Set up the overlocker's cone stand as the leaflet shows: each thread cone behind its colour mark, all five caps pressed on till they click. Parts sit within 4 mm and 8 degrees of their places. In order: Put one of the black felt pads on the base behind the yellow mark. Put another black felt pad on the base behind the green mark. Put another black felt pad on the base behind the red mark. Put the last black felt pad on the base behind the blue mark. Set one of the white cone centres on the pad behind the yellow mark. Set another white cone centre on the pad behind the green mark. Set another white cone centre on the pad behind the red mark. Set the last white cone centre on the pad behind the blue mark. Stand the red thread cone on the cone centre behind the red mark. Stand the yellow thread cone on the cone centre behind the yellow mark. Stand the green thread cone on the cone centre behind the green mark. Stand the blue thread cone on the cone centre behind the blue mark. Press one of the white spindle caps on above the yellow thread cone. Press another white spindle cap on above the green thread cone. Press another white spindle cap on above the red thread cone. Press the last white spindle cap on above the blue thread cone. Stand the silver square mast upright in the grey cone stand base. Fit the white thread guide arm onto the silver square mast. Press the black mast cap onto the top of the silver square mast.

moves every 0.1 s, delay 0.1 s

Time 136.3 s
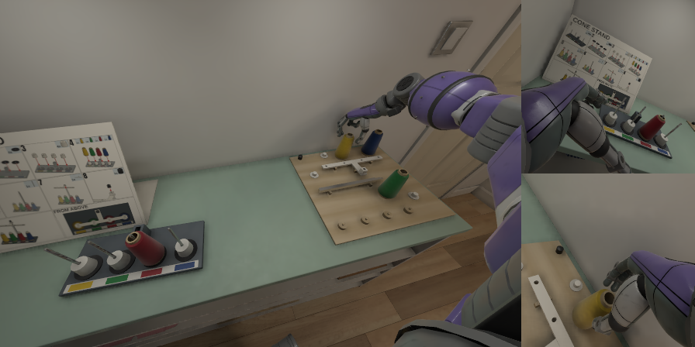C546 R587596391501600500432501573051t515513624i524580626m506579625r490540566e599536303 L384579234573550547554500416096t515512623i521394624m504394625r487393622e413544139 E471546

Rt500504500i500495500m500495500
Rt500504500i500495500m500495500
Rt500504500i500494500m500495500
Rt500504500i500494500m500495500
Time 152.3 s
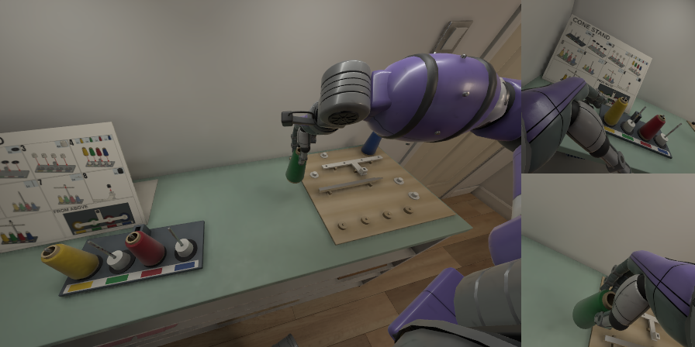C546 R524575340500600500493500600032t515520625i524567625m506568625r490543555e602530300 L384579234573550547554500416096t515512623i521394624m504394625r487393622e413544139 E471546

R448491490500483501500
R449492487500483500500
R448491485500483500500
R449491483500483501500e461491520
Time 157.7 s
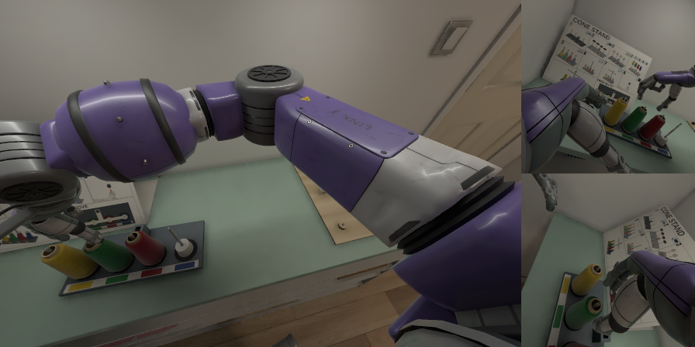C546 R413580287503600502402503520054t515512625i524581626m506581625r490541562e504529313 L384579234573550547554500416096t515512623i521394624m504394625r487393622e413544140 E471546

R549495528500509500500e547496521
R550499528500510499500e549495518
R549501527499510499500e549496514
R549502527499511500500
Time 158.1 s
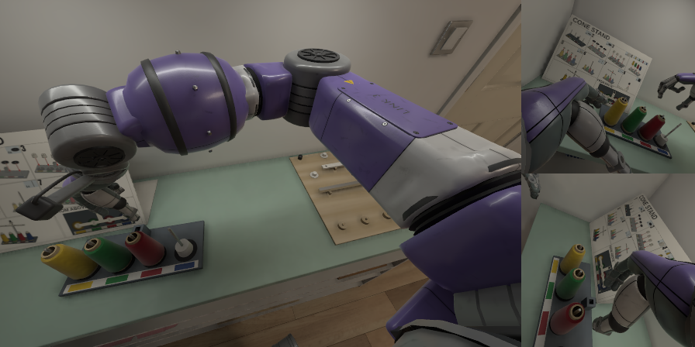C546 R432576297503600502405502531054t515512625i523581626m506581625r490540566e522526321 L384579234573550547554500416096t515512623i521394624m504394625r487393622e413544139 E471546

R549502527500511500500
R549502527500511499500
R549502527500510499500
R548502526500510500500e552498496
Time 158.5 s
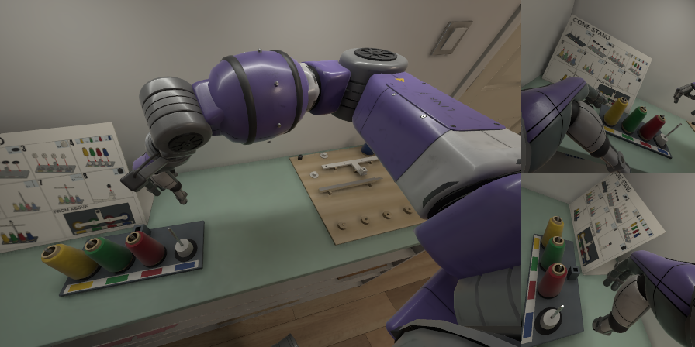C546 R453576309503600501411502546054t515512625i523581626m506581625r490540566e545527325 L384579234573550547554500416096t515512623i521394624m504394625r487393622e413544140 E471546

R549501526500511500500
R549500527499511499500
R548501527499510499500
R548501527500510500500
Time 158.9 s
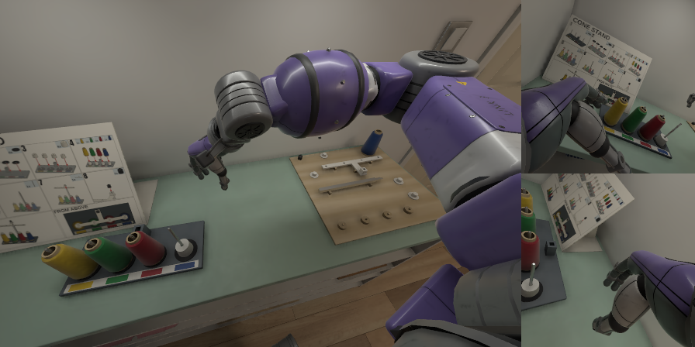C546 R472577319502600501419502558054t515512625i523581626m506581625r490540566e568527321 L384579234573550547554500416096t515512623i521394624m504394625r487393622e413544140 E471546

R548501526500510500500
R549502527500511500500
R548501526500510500500
R549501527500510499500
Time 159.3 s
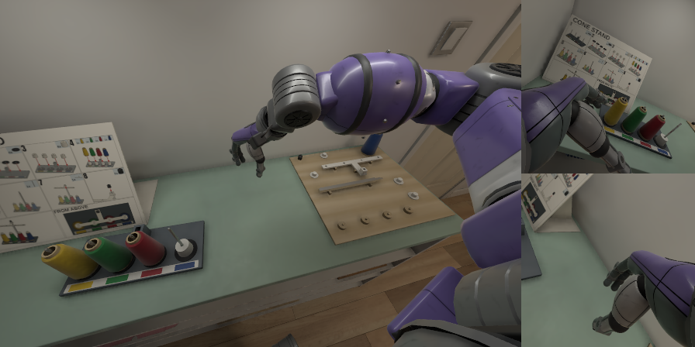C546 R496577332502600499430502571054t515512625i523581626m506581625r490540566e588529312 L384579234573550547554500416096t515512623i521394624m504394625r487393622e413544140 E471546

R548501527500511499500
R548501527500511500500
R549501527500511500500
R549501527501511500500
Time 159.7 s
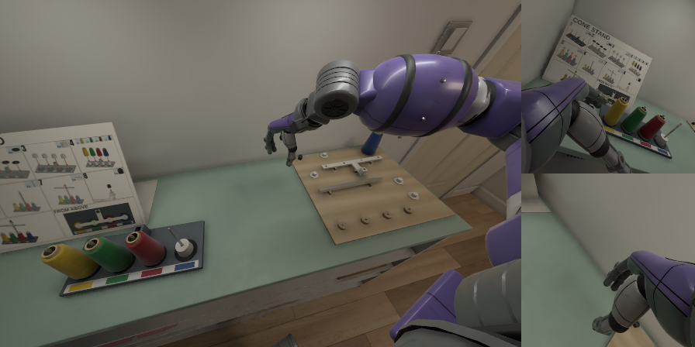C546 R517578343502600499442502581054t515512625i523581626m506581625r490540566e602530300 L384579234573550547554500416096t515512623i521394624m504394625r487393622e413544140 E471546

R549501527501511500500
R549501527500510500500
R549501527500510500500
R548501527501510500500
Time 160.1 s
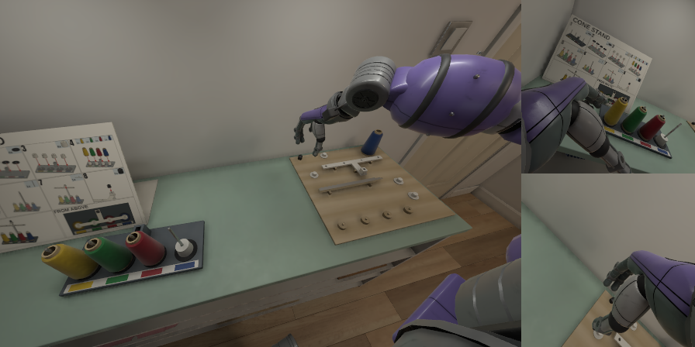C546 R538578355501600499455502589054t515512625i523581626m506581625r490540566e610530290 L384579234573550547554500416096t515512623i521394624m504394625r487393622e413544140 E471546

R548501526500511500500
R548501526500511500500e505503492
R549501527501511500500e503504495 Le500503501
R549500527501510500500
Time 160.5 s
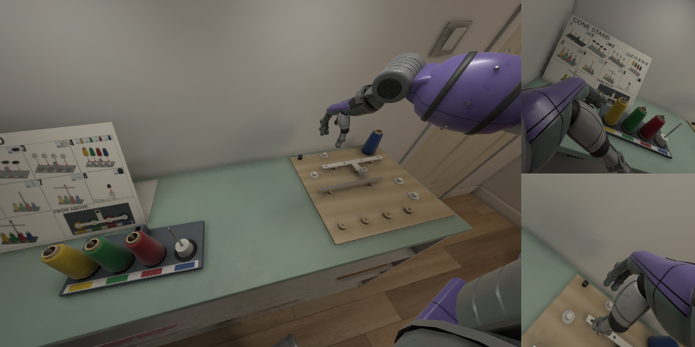C546 R559578366501600499470502595054t515512625i523581626m506581625r490540566e614530285 L384579234573550547554500416096t515512623i521394624m504394625r487393622e413544139 E471546

R549500527501510500500
R548502526500511500500
R549502527500511500500
R547501527501510499500
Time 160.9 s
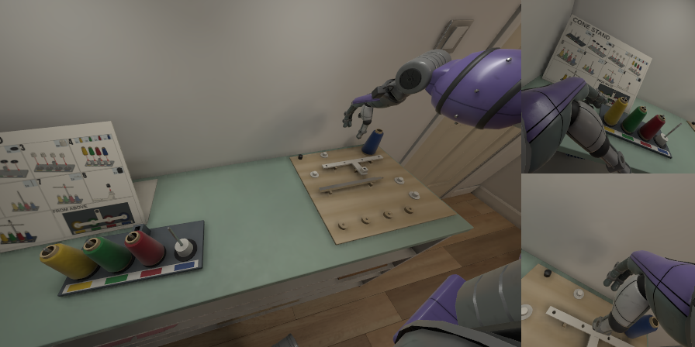C546 R581578377500600499485501599054t515512625i523581626m506581625r490540566e613530285 L385578234573550547554500416096t515512623i521394624m504394625r487393622e413544139 E471546

R549502527501511499500
R547504527501511500500
R548507527501510500500e486500522
R544510525501509499500e482499524
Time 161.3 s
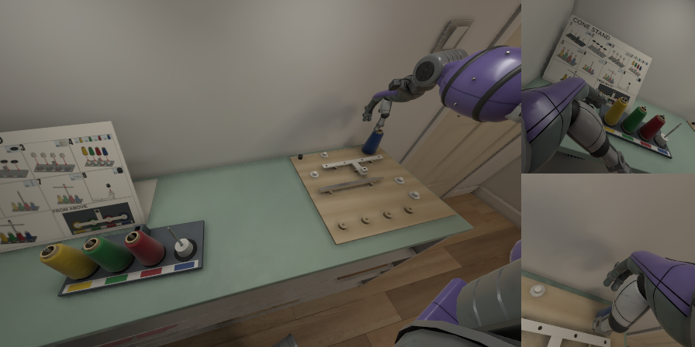C546 R599579387500600499499501600054t515512625i523581626m506581625r490540566e610530291 L384578234573550547554500416096t515512623i521394624m504394625r487393622e413544139 E471546

R534513519501508499500e483500522
R519514512501505499500
R509509506
hold
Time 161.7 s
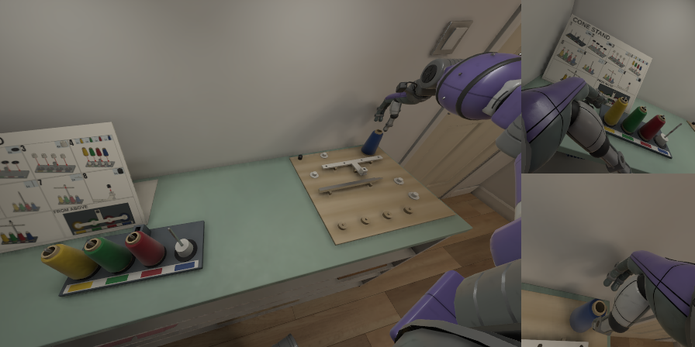C546 R616585397499600500512500599054t515512625i523581626m506581625r490540566e602531300 L384579234573550547554500416096t515512623i521394624m504394625r487393622e413544139 E471546

hold
hold
R500507499
R500514499499500500500
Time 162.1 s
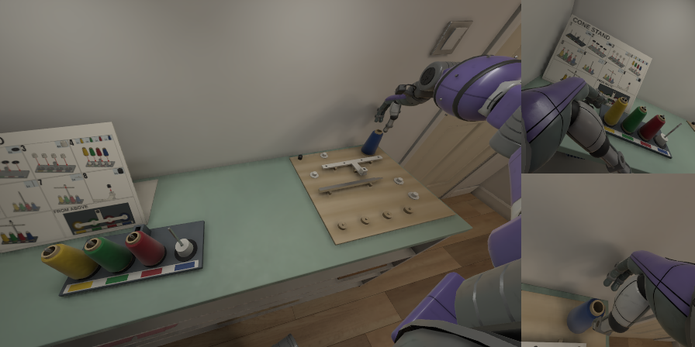C546 R617586397500600500512500599054t515512625i523581626m506581625r490540566e602532300 L384579234573550547554500416096t515512623i521394624m504394625r487393622e413544140 E471546

R500519499
R500522500
R500518500
R500513500
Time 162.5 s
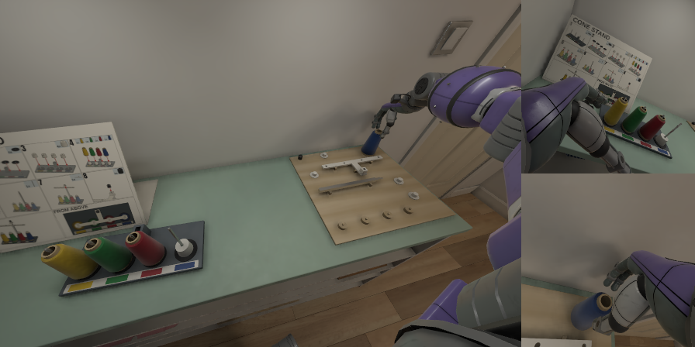C546 R617594397500600499512501599054t515512625i523581626m506581625r490540566e601534301 L384579234573550547554500416096t515512623i521394624m504394625r487393622e413544139 E471546

hold
R500502500
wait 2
Rt500505500i500495500m500495501
hold
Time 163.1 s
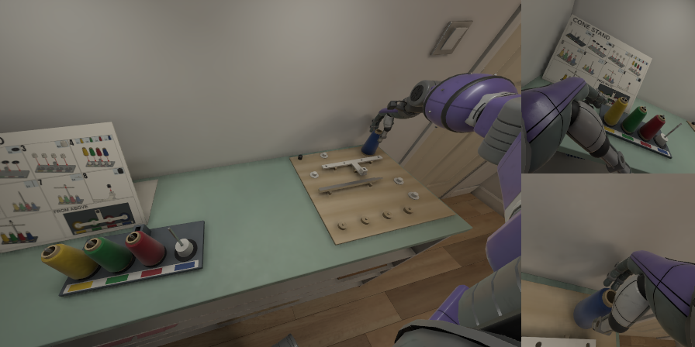C546 R617597397500600500512500599054t515512625i523581626m506581625r490540566e600535302 L384579234573550547554500416096t515512623i521394624m504394625r487393622e413544140 E471546

Rt500505500i500495500m500495500
Rt500504500i500494500m500494500
Rt500504500i500494500m500494500
Rt500504500i500494500m500494500
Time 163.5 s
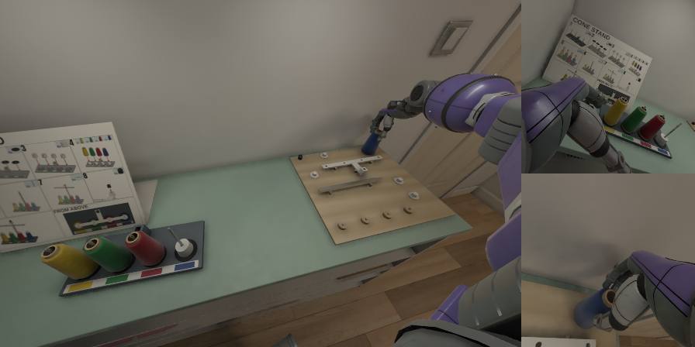C546 R617597397500600500512500599042t515518625i523575626m506575626r490540566e600535302 L384579234573550547554500416096t515512623i521394624m504394625r487393622e413544140 E471546

Rt500505500i500494500m500494500
Rt500502499i500498499m500498499
Rt501509498i500496499m500497498r500500499
Rt501516496i499494498m500494497r500500497
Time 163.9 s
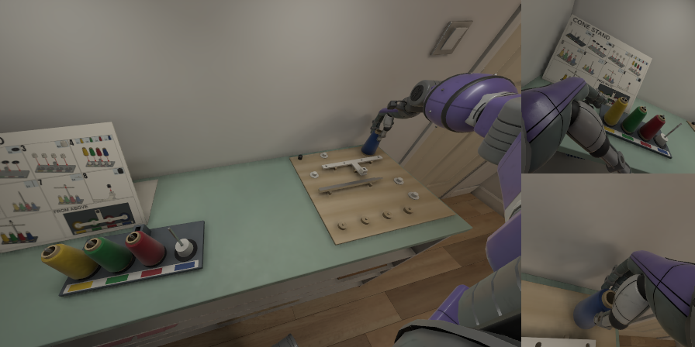C546 R617597397500600500512500599035t515519625i524570626m506570626r490540566e600535302 L384579234573550547554500416096t515512623i521394624m504394625r487393622e413544140 E471546

Rt501519496i499491498m500492497
Rr500500497
Ri499490498m499491498r500500497
R500499500t501512498i499493499m499494499
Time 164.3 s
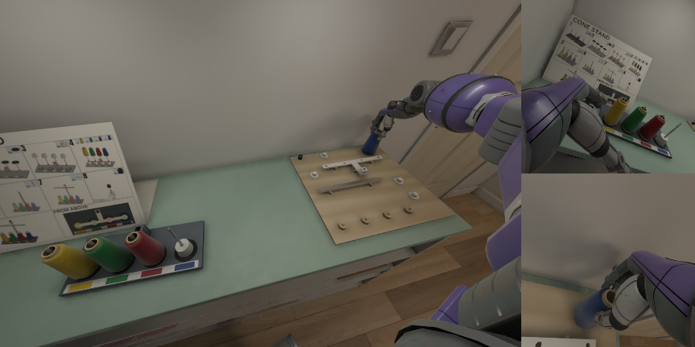C546 R617597397500600500512500599033t515522624i524570625m507570625r490540563e600535302 L384579234573550547554500416096t515512623i521394624m504394625r487393622e413544140 E471546

R500494500r500500497
R500486500m500494498
R493480495500498500500i499493498r500501497
R480478488500494500500
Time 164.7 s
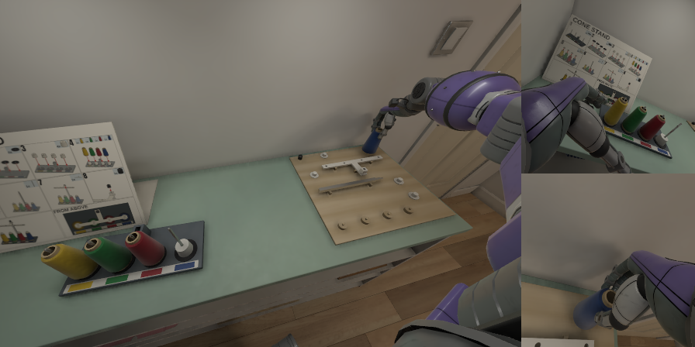C546 R617594397500600500512500599033t515521624i524570626m506569626r490540559e601534301 L384579234573550547554500416096t515512623i521394624m504394625r487393622e413544139 E471546

R469479480500490500500t501515497i499492498
R460483475500487500500t502517496m500493497r500501499
R456487472500485501500t502518496i499491498m500492497
R455490471500485501500r500501499
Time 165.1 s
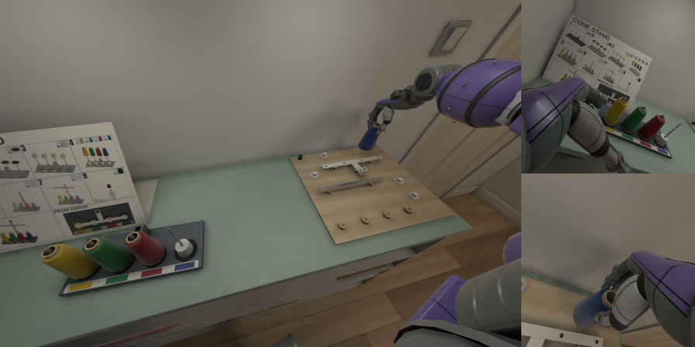C546 R605586390501600500499500600033t515521624i524569625m506569625r490541557e609531291 L384579234573550547554500416096t515512623i521394624m504394625r487393622e413544140 E471546

R455491471499486501500t501518496r500501499
R454491470499485500500
R455492471499485500500e506502489
R454492471499484501500e505503492
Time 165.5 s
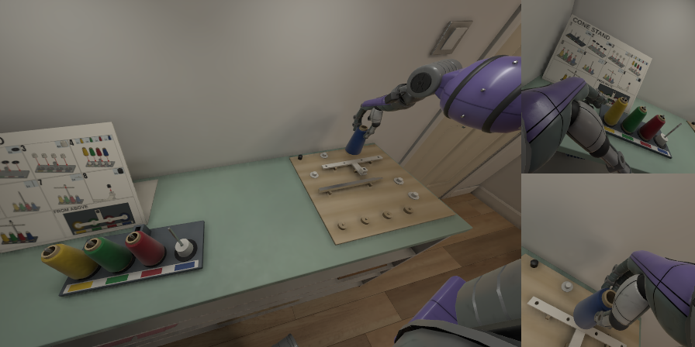C546 R588582379500600501481500598033t515521624i524569625m506569625r490543556e614530283 L384579234573550547554500416096t515512623i521394624m504394625r487393622e413544140 E471546

R453492471499485501500e504501494
R454491471499485501500e502498497
R455492472499485501500
R455492472499485501500
